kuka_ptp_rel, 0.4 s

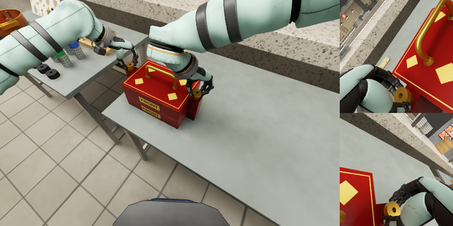R joints 134 31 -112 94 -111 113 -64, 508 -68 141, 0 0 -100, 24 -97 0, 22, tips 12 23 104, 20 57 105, 6 58 105. L joints 85 60 -55 82 111 -74 13, 646 182 141, 0 1 -100, -69 72 1, 22, tips 15 -22 104, 20 -57 105, 5 -55 105. Torso joints 154. Base. Camera 203 5 472, 56 3 -83, 4 -100 -1

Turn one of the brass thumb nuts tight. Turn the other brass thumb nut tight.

R: PTP_REL {A1 -5.86, A2 -4.32, A3 -0.94, A4 -21.49, A5 12.61, A6 17.30, A7 18.67}
R: GRIP(7.6)
R: SET_thumb({thumb_x -0.7, thumb_y -2.5, thumb_z 0.6})
R: SET_middle({middle_x 0.2, middle_y 1.1, middle_z 0.6})
L: PTP_REL {A1 6.68, A2 -16.25, A3 5.38, A4 -35.62, A5 31.98, A6 -38.78, A7 -46.56}
L: GRIP(6.1)
L: SET_thumb({thumb_x -0.2, thumb_y 2.7, thumb_z -0.2})
L: SET_index({index_x 0.5, index_y -1.0, index_z 0.2})
L: SET_middle({middle_x 0.1, middle_y -1.3, middle_z -0.1})
